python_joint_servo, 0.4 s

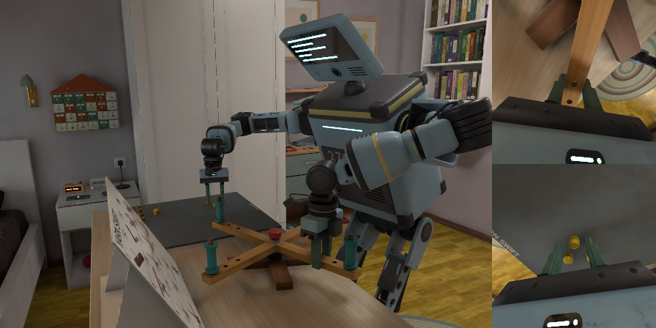R joints 103 72 -91 111 -97 82 -23, 435 -387 38, -2 -1 -100, 89 -45 -1, 41. L joints 131 45 -123 104 -83 67 -23, 494 254 59, 0 0 -100, -98 -22 0, 32. Torso joints 431. Base. Camera 1079 838 482, -53 -82 -22, -84 55 -3
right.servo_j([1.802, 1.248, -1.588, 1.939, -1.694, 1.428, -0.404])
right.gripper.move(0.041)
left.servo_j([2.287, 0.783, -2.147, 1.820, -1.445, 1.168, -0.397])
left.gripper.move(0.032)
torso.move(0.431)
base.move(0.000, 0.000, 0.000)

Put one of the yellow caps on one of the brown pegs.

right.servo_j([1.769, 1.241, -1.597, 1.926, -1.718, 1.393, -0.405])
left.servo_j([2.286, 0.785, -2.147, 1.821, -1.444, 1.163, -0.399])
left.gripper.move(0.023)
